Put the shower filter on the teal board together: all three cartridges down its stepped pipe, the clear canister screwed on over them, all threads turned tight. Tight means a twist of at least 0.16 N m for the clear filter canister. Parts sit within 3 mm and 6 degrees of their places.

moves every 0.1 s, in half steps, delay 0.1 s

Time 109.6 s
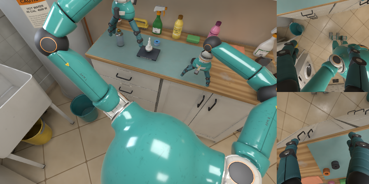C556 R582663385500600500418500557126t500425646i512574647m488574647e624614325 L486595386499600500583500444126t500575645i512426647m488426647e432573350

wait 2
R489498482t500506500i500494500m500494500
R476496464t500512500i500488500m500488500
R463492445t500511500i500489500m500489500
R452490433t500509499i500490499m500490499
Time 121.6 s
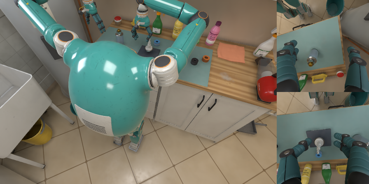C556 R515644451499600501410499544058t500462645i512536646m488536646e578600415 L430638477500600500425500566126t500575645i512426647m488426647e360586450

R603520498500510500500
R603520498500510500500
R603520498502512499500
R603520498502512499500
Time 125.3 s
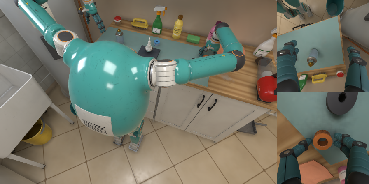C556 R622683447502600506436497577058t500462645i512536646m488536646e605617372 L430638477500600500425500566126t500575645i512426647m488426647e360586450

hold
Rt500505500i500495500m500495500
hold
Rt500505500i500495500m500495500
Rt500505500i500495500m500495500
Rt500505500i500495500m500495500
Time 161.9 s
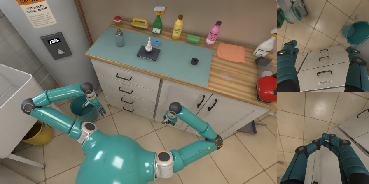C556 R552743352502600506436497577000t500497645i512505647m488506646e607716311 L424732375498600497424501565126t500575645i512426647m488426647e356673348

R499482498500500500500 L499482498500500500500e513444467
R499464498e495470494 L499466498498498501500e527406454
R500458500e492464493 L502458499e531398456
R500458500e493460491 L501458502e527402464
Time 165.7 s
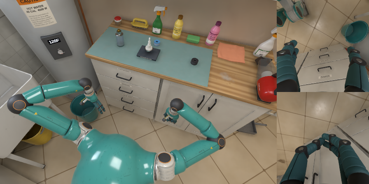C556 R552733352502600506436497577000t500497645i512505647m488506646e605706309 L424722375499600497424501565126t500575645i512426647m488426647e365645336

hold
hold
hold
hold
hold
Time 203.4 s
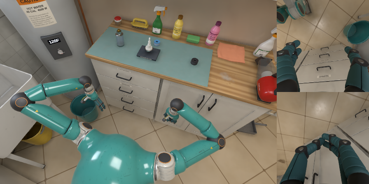C556 R552733352502600506436497577000t500497645i512505647m488506646e605706309 L426725382507599492420511559110t500564646i512437647m488437647e361652345

L508556570483476479500t500493500i500511500m500511500e489556565
L506566569482474481500t500494500i500511500m500511500
L504576563481474484500t500494500i500511500m500511500
L501588556480474487500t500494500i500511500m500511500
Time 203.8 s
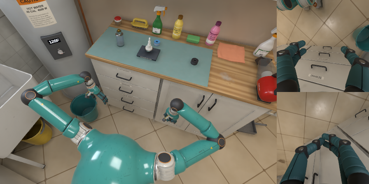C556 R552733352502600506436497577000t500497645i512505647m488506646e605706309 L427739396524595481414530540088t500556646i512450647m488450647e359666359

L500596548480474488500t500493500i500511500m500511500
L498602539478474489500t500492500i500504500m500504500
L497606529478476494500t500491500i500505500m500505500
L497608520479478496500t500491500i500504500m500504500
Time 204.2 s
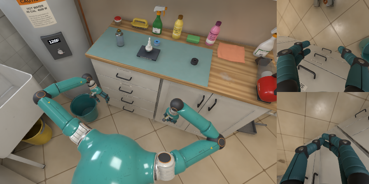C556 R552733352502600506436497577000t500497645i512505647m488506646e605706309 L427764405536588469411542515068t500545646i512460647m488460647e356690369

L498608512480478497500t500491500
L499608503480478499500t500494499i500508499m500508499e510580515
L500608494480482499500t500498500i500501500m500501500e513572512
L499608487481482501500t500499500e513574506
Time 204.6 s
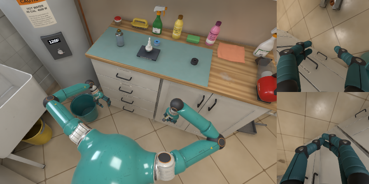C556 R552733352502600506436497577000t500497645i512505647m488506646e605706309 L428787404542582461410544495057t500539646i512465647m488465647e358709373

L500608478480484504500
L499606470480484504500i500499500m500499500
L501602465482484503500
L502600461482486503500
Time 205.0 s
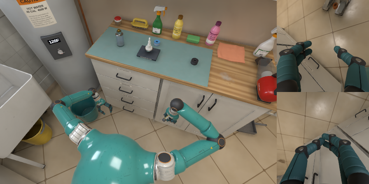C556 R552733352502600506436497577000t500497645i512505647m488506646e605706309 L428809397546576455411540478058t500538646i512463647m488463647e362725372

L503600454481488506500
L505596448481488506500
L506592444483488505500
L505590438483490507500
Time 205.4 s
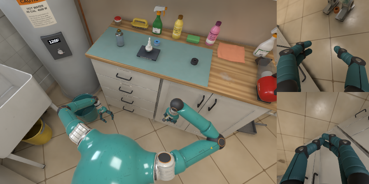C556 R552733352502600506436497577000t500497645i512505647m488506646e605706309 L429827387547571448412534466058t500538646i512463647m488463647e367739369

L506584433483492507500
L509582430483490507500
L508578428483490507500
L508576422481492507500
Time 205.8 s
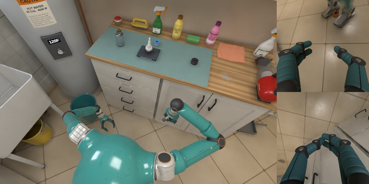C556 R552733352502600506436497577000t500497645i512505647m488506646e605706309 L431845372548566443413524456058t500538646i512463647m488463647e372751364

L509568421483494507500
L510558427485494506500
L507548437487496505500
L508540445491496504500
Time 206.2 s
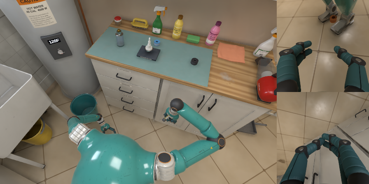C556 R552733352502600506436497577000t500497645i512505647m488506646e605706309 L433857356548561437414515450058t500538646i512463647m488463647e378761358

L508534449491498506500
L506530450491498506500
L506528450491498504500
L507528448491496504500
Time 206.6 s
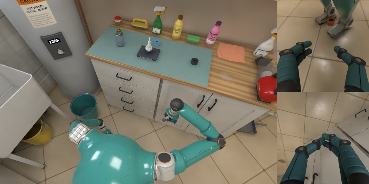C556 R552733352502600506436497577000t500497645i512505647m488506646e605706309 L434864345547558434415509448058t500538646i512463647m488463647e382766354

L507526448493496503500
L507526448493498503500
L510524449491498504500
L508522450491498506500
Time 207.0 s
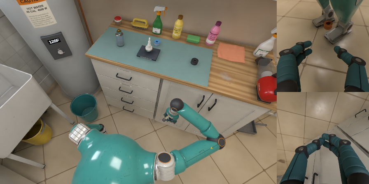C556 R552733352502600506436497577000t500497645i512505647m488506646e605706309 L436870333547555431416504446058t500538646i512463647m488463647e386770349

L506518457493498505500
L504514468
L503508481498500501500
hold
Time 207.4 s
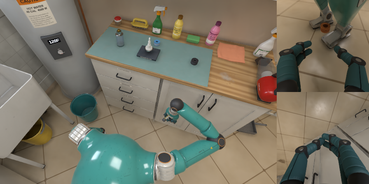C556 R552733352502600506436497577000t500497645i512505647m488506646e605706309 L437873326547553429417500445058t500538646i512463647m488463647e388773346

hold
hold
hold
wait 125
L507504491499506498500
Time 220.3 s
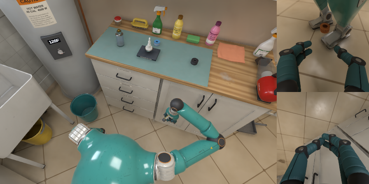C556 R552733352502600506436497577000t500497645i512505647m488506646e605706309 L437873326546553429416500445058t500538646i512463647m488463647e388773346

L514506481500514496500
L524510473502522495500
L530514467503526492500
L535514463503530492500
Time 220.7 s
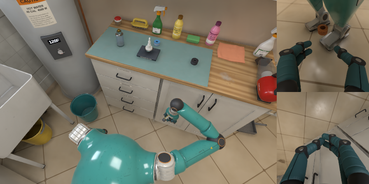C556 R552733352502600506436497577000t500497645i512505647m488506646e605706309 L443875319537552423408505460058t500538646i512463647m488463647e395775346

L532514461503532492500
L535514463503532492500
L535514463503530492500
L531514464503528492500
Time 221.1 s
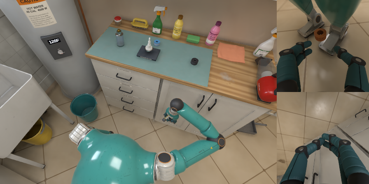C556 R552733352502600506436497577000t500497645i512505647m488506646e605706309 L449877312523552418403511480058t500538646i512463647m488463647e408779345

L528512467503526492500
L522510474502520495500
L513506484501512497500
L507504491501506497500
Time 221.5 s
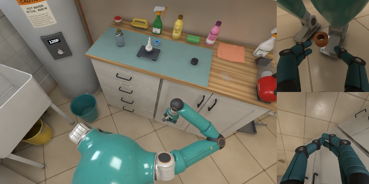C556 R552733352502600506436497577000t500497645i512505647m488506646e605706309 L453880307513553416401516495058t500538646i512463647m488463647e418780343

hold
L502500499
hold
hold
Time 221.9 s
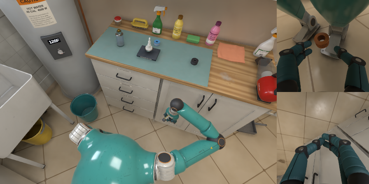C556 R552733352502600506436497577000t500497645i512505647m488506646e605706309 L453880306513553416401517496058t500538646i512463647m488463647e418780343

hold
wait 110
Le503502490
Le502504482
Le501506480
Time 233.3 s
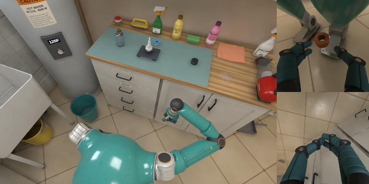C556 R552733352502600506436497577000t500497645i512505647m488506646e605706309 L454880307513553416402517495058t500538646i512463647m488463647e418780341

L499500498
L499500498e500506483
Le503506480
L499500498498502501500e503506481
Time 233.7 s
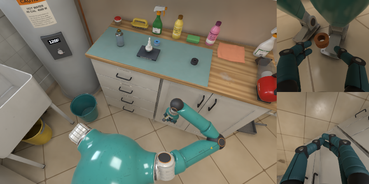C556 R552733352502600506436497577000t500497645i512505647m488506646e605706309 L453880307513553416402517495058t500538646i512463647m488463647e418781337

L499500498e504506483
L500502494e504502488
L503502490
L504504488
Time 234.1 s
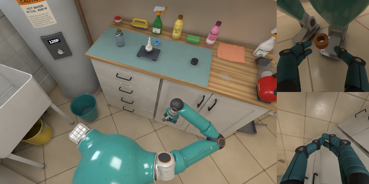C556 R552733352502600506436497577000t500497645i512505647m488506646e605706309 L454880305512553416401516496058t500538646i512463647m488463647e419782335

L504504490
L503504490
L502504488
L502504488
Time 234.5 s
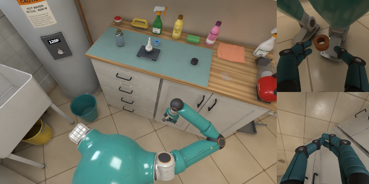C556 R552733352502600506436497577000t500497645i512505647m488506646e605706309 L454881303512553416401516496058t500538646i512463647m488463647e421782334

L502504488
L502502488
L503502490
L503502490
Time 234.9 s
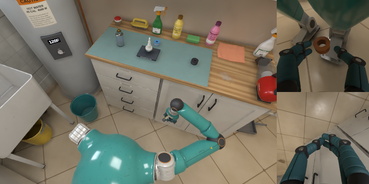C556 R552733352502600506436497577000t500497645i512505647m488506646e605706309 L455881301512553416401516496058t500538646i512463647m488463647e421783333

L503502490
L501502487
L502502488
L502500488
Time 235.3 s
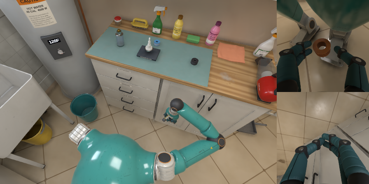C556 R552733352502600506436497577000t500497645i512505647m488506646e605706309 L455882298512553416401516496058t500538646i512463647m488463647e422783331

L502500488
L500500489
hold
hold
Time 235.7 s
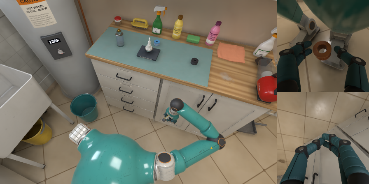C556 R552733352502600506436497577000t500497645i512505647m488506646e605706309 L455882296512553416401516496058t500538646i512463647m488463647e421783330

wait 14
Lt500499500i500501500m500501500
Lt500495500i500505500m500505500
hold
Lt500495500i500505500m500505500
Lt500498500i500501500m500501500
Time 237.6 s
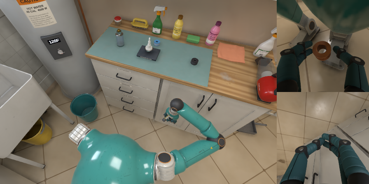C556 R552733352502600506436497577000t500497645i512505647m488506646e605706309 L455882296512553416401516496050t500534646i512467647m488467647e421783330

Lt500490498i500507499m500507499
Lt500482495i500514497m500514497
Lt500480494i500516496m500517496
Lt500503501i500497501m500502500
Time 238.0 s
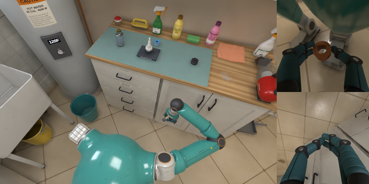C556 R552733352502600506436497577000t500497645i512505647m488506646e605706309 L455882296512553416401516496037t500527645i512477645m488469647e421783330

hold
Lt500504501i500493502
Lt500502500i500497500m500503499
hold
